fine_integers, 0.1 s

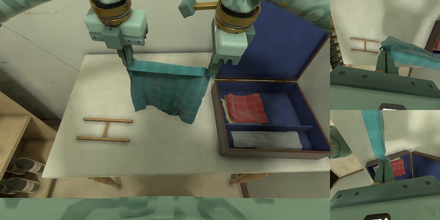R 431 -120 288, 11 0 -99, 99 -10 11, 2. L 457 95 289, 11 0 -99, -14 -99 -2, 2. Base. Head 0 58. Camera 132 0 567, 53 0 -85, 0 -100 0
43062,-12003,28796,22711,20634,1209,164,45660,9519,28907,-31175,2230,-1749,208,0,0,0,7,10125

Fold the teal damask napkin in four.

42222,-13404,31248,22041,21299,1145,326,43321,8612,31160,-31280,725,-1741,415,-1,-4,3,13,10125
